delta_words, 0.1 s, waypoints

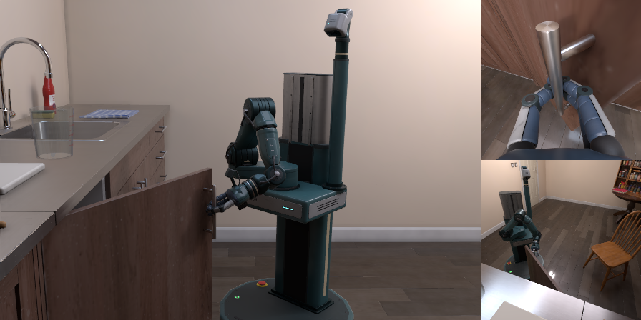R -86 445 1358, -85 38 -36, -39 0 92, 0, tips 0 2 117, 10 -11 116, -10 -6 119. Camera 1206, 0 21 98, 100 -1 0

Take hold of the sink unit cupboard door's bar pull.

R right 91 near 78 ccw 1t500524484i500485490m500481488
